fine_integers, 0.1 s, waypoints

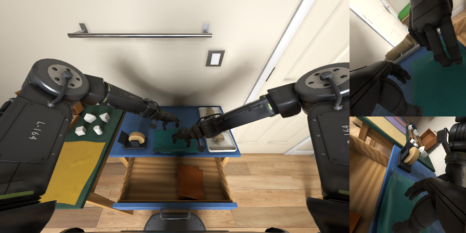R 445 -34 863, 2 5 -100, 39 92 6, 55, tips 13 5 105, 20 73 106, 5 73 105, -8 34 55, -18 33 50. L 550 21 863, 3 -6 -100, -33 94 -7, 55, tips 12 -6 105, 20 -73 105, 5 -73 105, -8 -34 56, -18 -33 50. Base. Head 0 46. Camera 135 0 1384, 69 0 -72, 0 -100 0
44515,-3371,86330,6256,30677,888,5519,1279,534,10459,1953,7307,10555,548,7319,10520,-815,3424,5491,-1809,3311,4951,55027,2127,86346,-5259,30743,-977,5480,1241,-563,10454,2003,-7314,10492,535,-7292,10522,-815,-3380,5562,-1785,-3277,5010,0,0,0,-6,8026

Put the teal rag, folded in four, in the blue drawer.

44219,-2108,85971,3560,31138,632,5527,1283,537,10461,1951,7325,10555,545,7337,10522,-818,3423,5454,-1787,3316,4947,55657,1044,85767,-3069,30873,-500,5451,1253,-504,10443,2001,-7332,10492,532,-7309,10525,-818,-3380,5572,-1766,-3279,5016,-11,-29,-5,-1,8111
